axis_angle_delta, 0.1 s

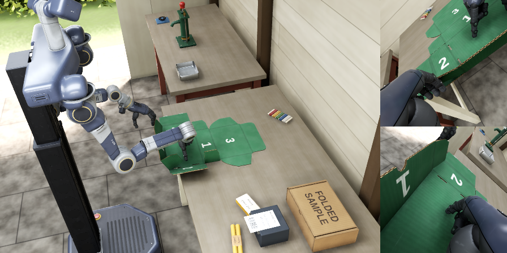R 451 -11 13, 1 0 -100, 3 100 0, 71, tips 15 -12 123, 15 104 124, 6 44 74, -10 40 66, -21 39 60. L 296 199 54, 1 0 -100, -100 4 -1, 66, tips 15 -6 125, 21 -88 125, 4 -87 125, -12 -88 122, -27 -88 110. Base. Camera 256 -1456 1314, 13 77 -62, 97 -22 -8

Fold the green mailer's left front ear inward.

right position: -0.1 -0.3 -0.8; rotation: -0.93 0.32 -0.15 1.4; gripper: 5.5; thumb: 0.1 0.4 0.1; index: 0.0 -1.2 0.3; middle: 0.0 0.0 0.0; ring: 0.0 0.0 0.0; little: 0.1 0.0 0.0
left position: 2.7 -0.4 0.3; rotation: -0.02 -1.00 0.00 5.6; gripper: 6.7; thumb: 0.0 0.1 0.0; index: 0.0 0.0 0.0; middle: 0.0 -0.1 0.0; ring: 0.0 0.0 0.0; little: -0.1 -0.3 -0.1
base: 0.0 0.0 0.0
